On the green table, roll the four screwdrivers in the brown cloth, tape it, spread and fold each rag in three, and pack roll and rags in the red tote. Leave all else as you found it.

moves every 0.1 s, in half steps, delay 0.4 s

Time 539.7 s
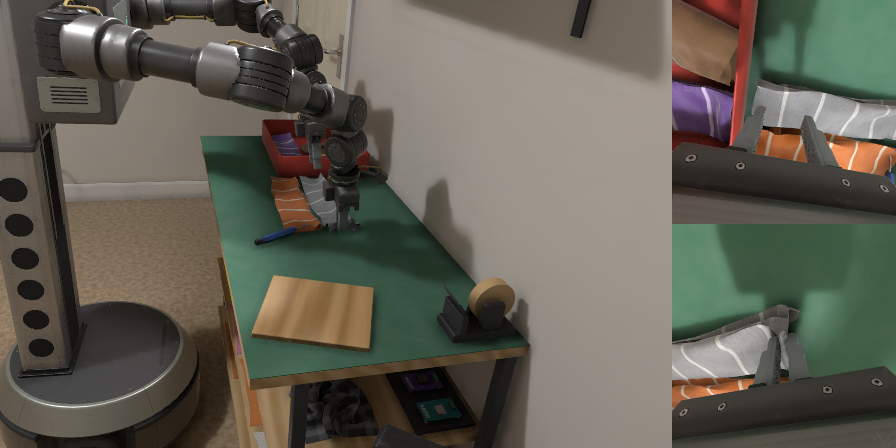C526 R517652554504598521526519405008e473558501 L499637612515599498524495403045e449546655

hold
hold
R498500499 L500506500
R500498497 L499512502
R500498494 L499514502
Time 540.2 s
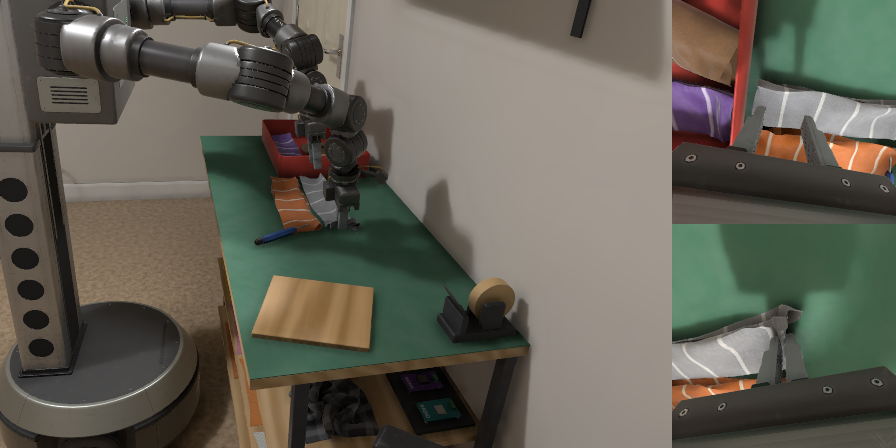C526 R517652554504598521526520405006e473558501 L499637613515599498524495403045e449546655

R501498493 L499514504
R501498490 L499514502
R503498487499500502506 L499514502
R503500487 L499514502
R505500488 L499514502
R505500488 L499514502
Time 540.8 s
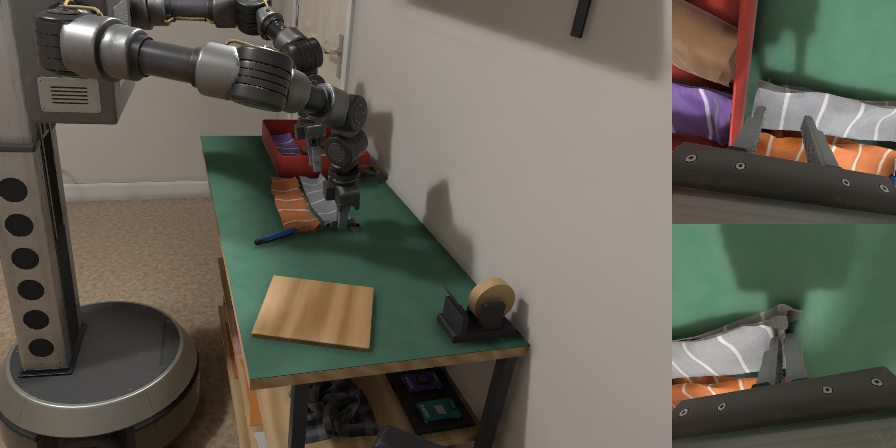C526 R517652553504598521526520406006e473557500 L499639613515599498524495403045e450547655

R503500490 L499512502
R501500493 L499508502
hold
hold
hold
